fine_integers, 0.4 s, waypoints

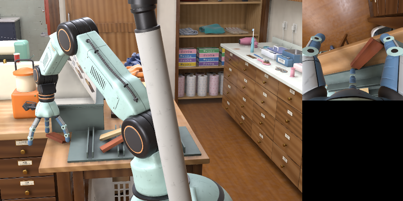R 354 -446 23, 3 2 -100, -69 -72 -3, 142, tips 0 -80 147, 69 40 147, -69 40 147. Base. Camera -26 1025 633, -1 -95 -30, -100 1 0
35390,-44582,2280,-28896,11536,-239,14210,0,-7966,14651,6897,3988,14664,-6859,3988,14673,0,0,0

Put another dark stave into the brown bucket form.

35376,-44571,1170,-28899,11536,-246,14203,0,-7926,14657,6896,3979,14669,-6778,3929,14629,-20,2,0
